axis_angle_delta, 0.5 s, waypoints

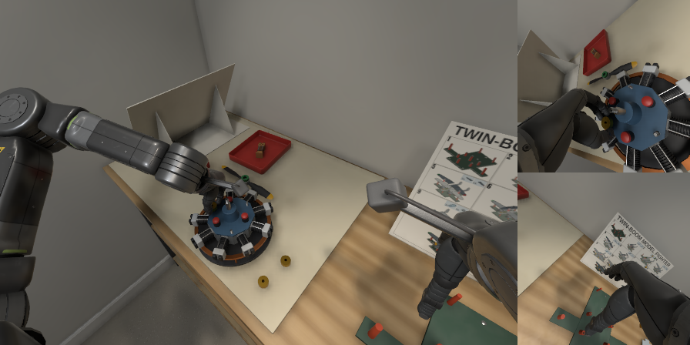R 528 -231 1074, 0 0 -100, 100 0 0, 96, tips 15 -12 123, 21 106 124, 4 106 125, -13 107 122, -28 104 102. L 462 210 939, -19 13 -97, -87 -48 10, 24, tips 15 -27 124, 24 -67 126, 6 -65 125, -10 -40 61, -21 -39 55. Base. Camera 282 -162 1398, 51 53 -68, 67 -74 -8

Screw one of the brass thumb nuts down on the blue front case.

right position: 0.0 -0.1 0.0
left position: 0.0 0.2 0.0; rotation: 0.00 0.01 1.00 65.1; gripper: 0.4; thumb: 0.0 -0.3 0.0; index: 0.0 0.7 0.0; middle: 0.1 0.3 0.1; ring: 0.0 0.0 0.5; little: 0.0 0.0 0.4
base: 0.0 0.0 0.0
